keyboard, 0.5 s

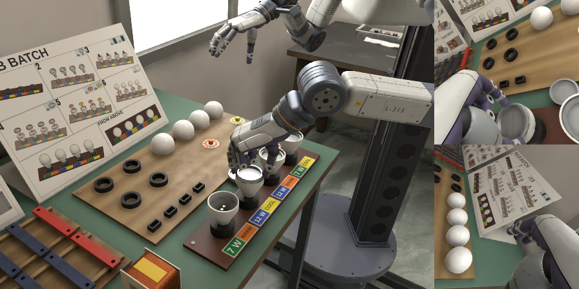R 52 371 1031, -30 94 -15, -84 -34 -43, 96, tips 15 -12 123, 21 106 124, 4 106 125, -13 107 122, -28 104 102. L 71 444 585, -2 100 0, 98 1 -18, 31, tips 15 -14 124, 15 -75 125, 6 -45 65, -10 -42 58, -21 -41 52. Base. Camera 1358, 1 55 84, 100 -1 0

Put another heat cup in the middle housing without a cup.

L> z10 thumb 0 13 0 index 0 -16 1 middle 0 1 4 ring 0 0 3 little 0 1 3
